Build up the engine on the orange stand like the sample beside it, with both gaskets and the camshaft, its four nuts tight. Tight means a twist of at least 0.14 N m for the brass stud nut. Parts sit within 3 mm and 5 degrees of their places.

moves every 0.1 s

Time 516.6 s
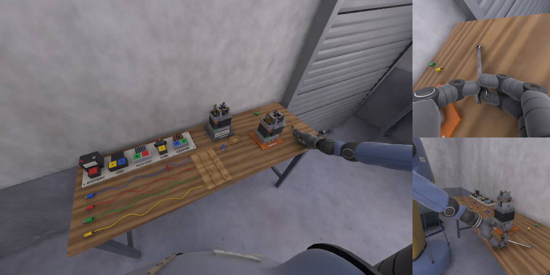C548 R652690423495559581571559461000t500486659i515506657m485512660e692566277 E496547

R499498495t500494500i500510501m500507500
R499498494i500510502m500508500
R499498493i500508502m500507500
R499498492
R499497491i500502501m500502500
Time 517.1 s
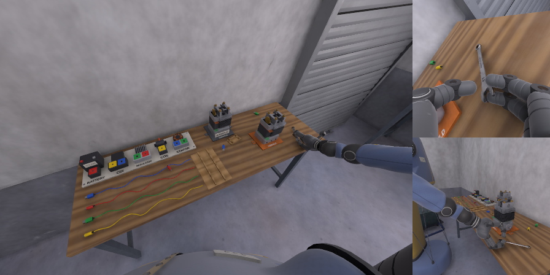C548 R651690420495559581571559461015t500481659i515516659m485521660e692565275 E496547

R499497490i500502501
R499496490
R499495490m500499500
R499494490
Rm500498499
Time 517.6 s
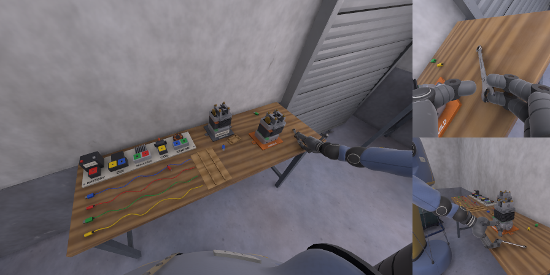C548 R651688415495559581571559461017t500480659i515517660m485521660e694564270 E496547

R499497497m500497499
hold
Rm500497500
hold
R499498499499500500500
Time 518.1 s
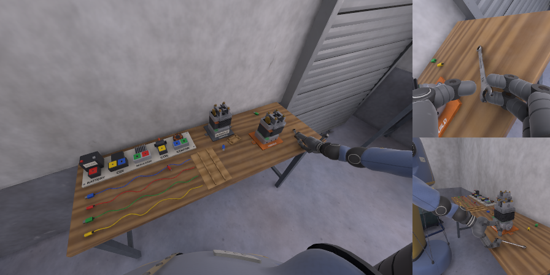C548 R651688414495559581571559461015t500480659i515517660m485519660e694564270 E496547

R500499500496500500500
R500502501491500501500
R499504503488501501500
R499504504485501500500
R500504504484501500500
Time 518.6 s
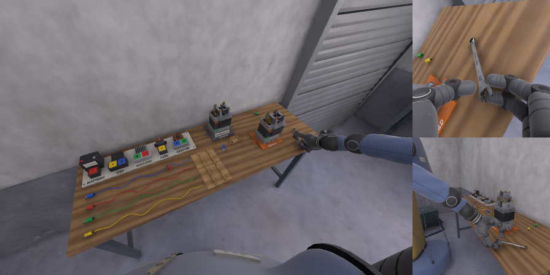C548 R652691416495574567570551450015t500480659i515518660m485518660e693563274 E496547

R500503503483501500500
R501503503481502500500e489494535
R500503503480503500500
R500502504481503500500
R500503502481502501500m500501500
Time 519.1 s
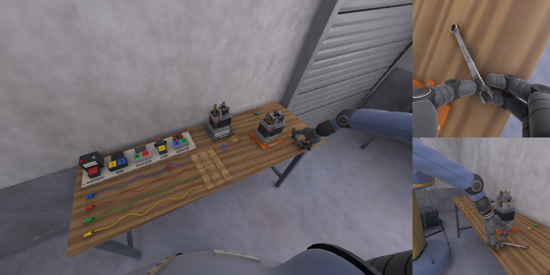C548 R652694417496592540567532433015t500480659i515518660m485518660e687560290 E496547

R500504501481502501500
R500503500481503500500t500501499
R499503499483502500500m500499500
R498502497486501501500
R499501496489501500500e481498529
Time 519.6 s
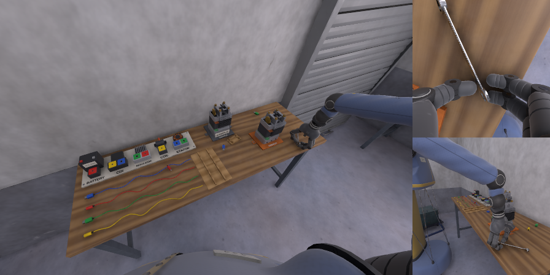C548 R652697415494599511564512424015t500481658i515518660m485519660e677559309 E496547

R499499498494500500500e487498519
hold
hold
hold
R499498499
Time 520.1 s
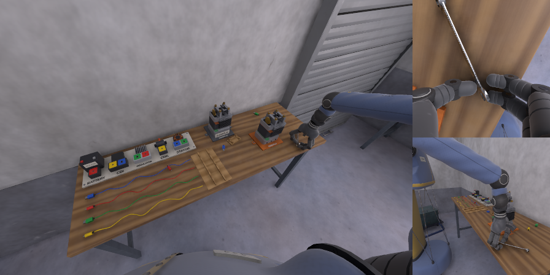C548 R652699415494600508564510424015t500481658i515518660m485519660e675559314 E496547

Rt500495500i500505500m500505499
R500498498t500487500i500513500m500513499
Rt500486501i500513500m500514500
R500497497t500490500m500510500
R500497497t500496501
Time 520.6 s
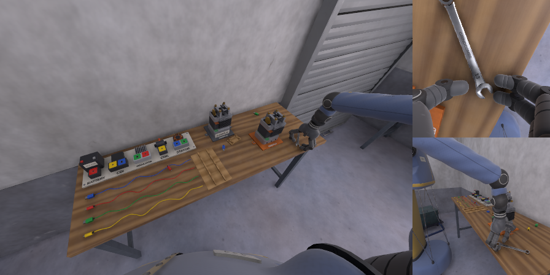C548 R652698414494600508564510424041t500467659i515530660m485532660e675559313 E496547

R501497497t500499500m500501500
R502497497m500499500
R502498496m500499500
R501498496
R501497497
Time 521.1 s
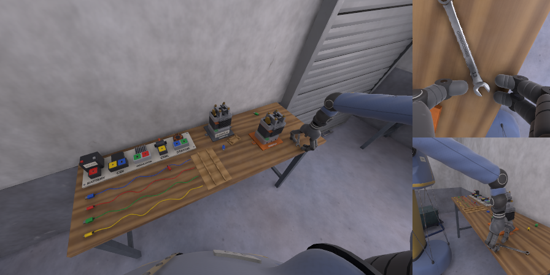C548 R654698413494600508564510424042t500467659i515531660m485532660e676559312 E496547

R501497498
R500497498
R499495498
R499490499499500499500
R499486499498500498500
